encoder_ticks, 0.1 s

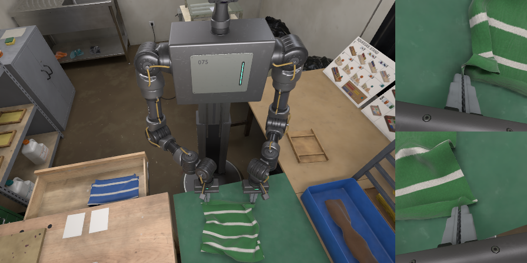R joints 6 8 -43 100 -15 -89 59, 390 -65 867, 24 0 -97, 0 -100 0, 3. L joints -2 8 -22 105 -24 -87 47, 400 153 868, 24 0 -97, 0 -100 0, 2. Torso joints 944. Base. Camera 784 -81 1864, -63 -1 -77, 2 100 -4
2113,2138,1559,3189,1872,1036,2720,3,2021,2141,1795,3245,1775,1060,2587,2,944,0,0,2048

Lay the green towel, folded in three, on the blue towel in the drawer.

2112,2139,1559,3189,1872,1036,2720,5,2020,2141,1797,3246,1774,1061,2585,12,944,0,0,2048
